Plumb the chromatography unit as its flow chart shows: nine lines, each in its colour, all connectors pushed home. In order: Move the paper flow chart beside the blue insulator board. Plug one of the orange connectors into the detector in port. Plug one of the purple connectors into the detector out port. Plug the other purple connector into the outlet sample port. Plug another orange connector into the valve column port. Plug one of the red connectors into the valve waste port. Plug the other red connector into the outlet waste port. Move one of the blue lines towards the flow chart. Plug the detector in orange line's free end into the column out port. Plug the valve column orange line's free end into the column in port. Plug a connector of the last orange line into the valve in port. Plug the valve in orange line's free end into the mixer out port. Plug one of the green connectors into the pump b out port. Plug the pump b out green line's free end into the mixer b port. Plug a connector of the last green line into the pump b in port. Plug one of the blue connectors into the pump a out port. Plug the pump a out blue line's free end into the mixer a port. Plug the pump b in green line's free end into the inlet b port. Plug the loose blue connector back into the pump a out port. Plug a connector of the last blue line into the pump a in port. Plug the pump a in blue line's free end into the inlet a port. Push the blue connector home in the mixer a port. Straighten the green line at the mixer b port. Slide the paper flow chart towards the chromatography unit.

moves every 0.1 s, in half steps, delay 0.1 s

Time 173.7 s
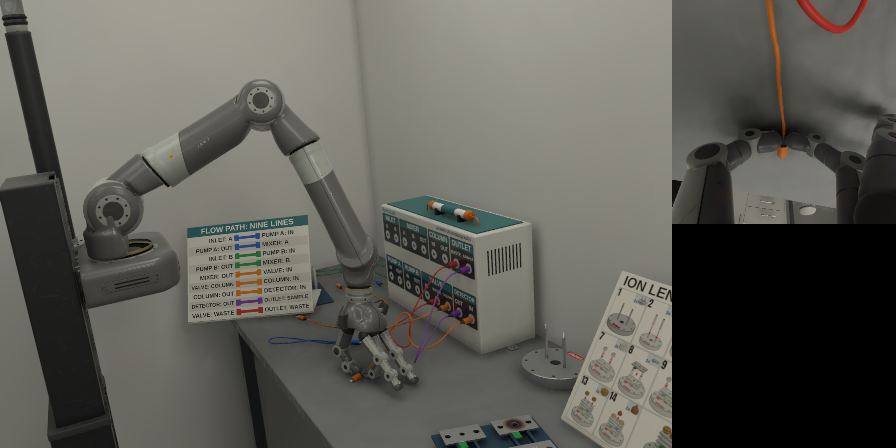C514 R497669571493598483574493434003t500485657i530621660m500511660r470625657e457515601

Rt500499500m500499500
Rt500502499i500503498m500495498r500498502
Ri500500499m500494497r500494505
Rt500503499i500498501m500495497r500493506
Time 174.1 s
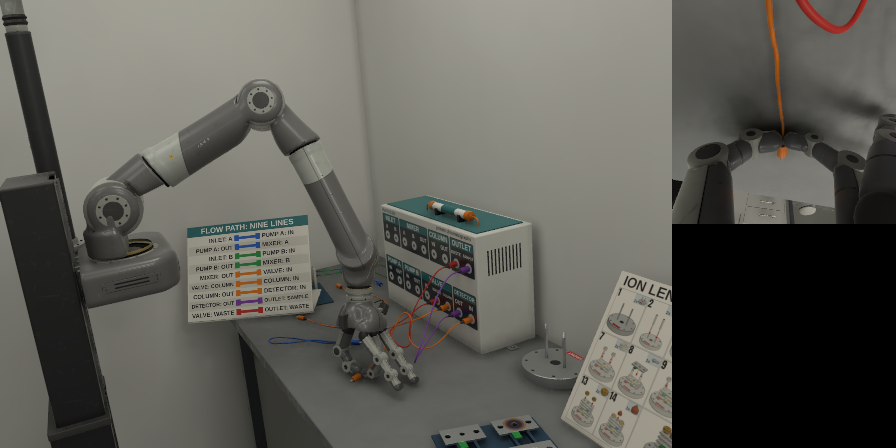C514 R497669571493598483574493434000t500486657i530622660m500509660r470624658e457515602

Ri500494504r500493506
Ri500495504r500494505
Ri500495504r500496503
Ri500496503r500499501
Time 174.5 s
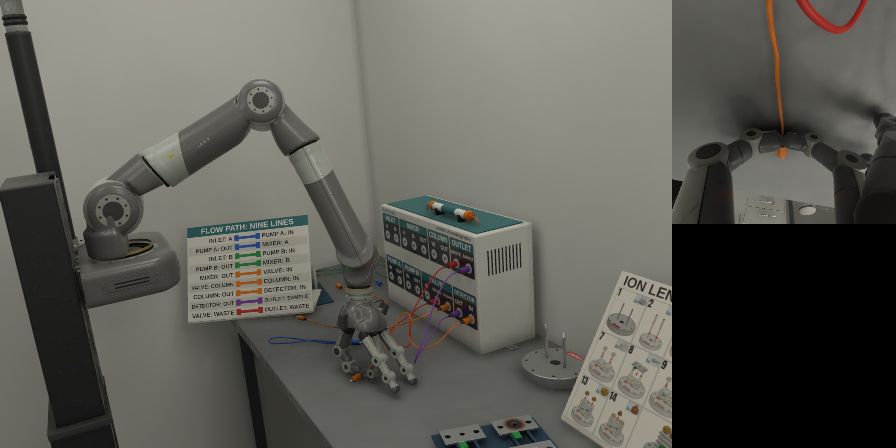C514 R497669571493598483574493434000t500486657i530616663m500509660r470616665e457515602

R500496500
R500486500
R500472500i500497502r500501499
R498460502500496500500i500496503
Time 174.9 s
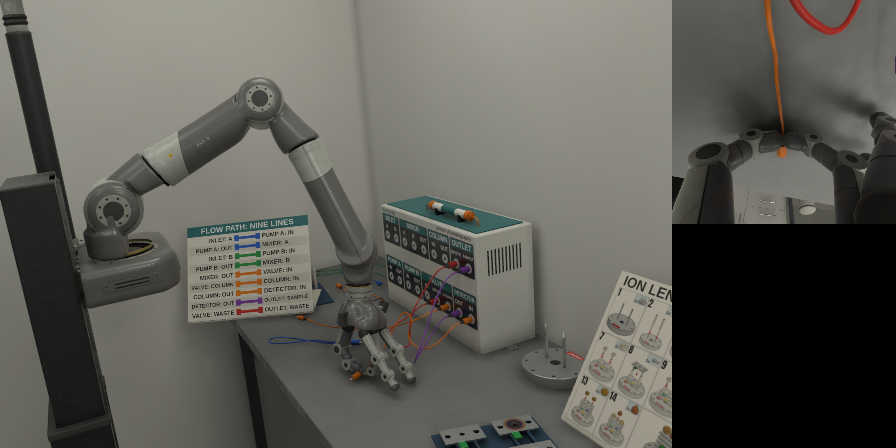C514 R497667571493598483574493434000t500486658i530613665m500509660r470616665e456514602

R495448507502488500500i500494504r500499501
R494438511502482502500i500493504r500499501
R489432514502474502500i500494504
R486430518504466503500m500495498
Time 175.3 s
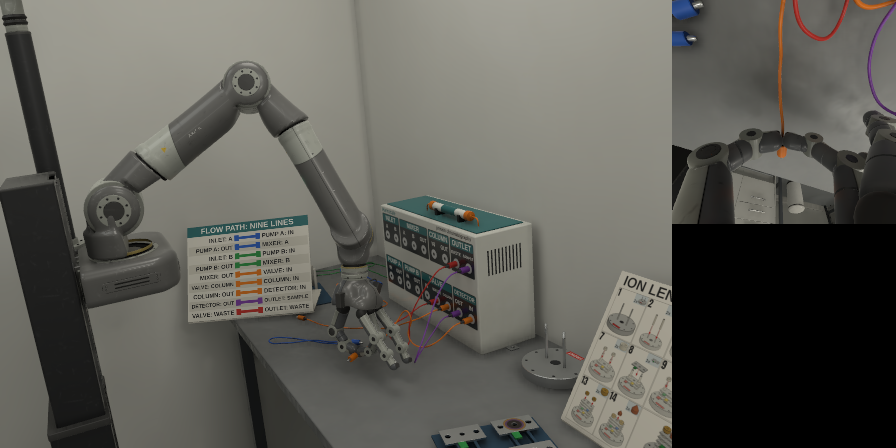C514 R496655573495598483581494442000t500486658i530607670m500508660r470614666e451505601

R485432524503458505500i500500501
R485436526503454507500i500502499r500501499
R488440530503450507500i500503498r500502498
R490444531505448507500t500503498i500504497r500503497
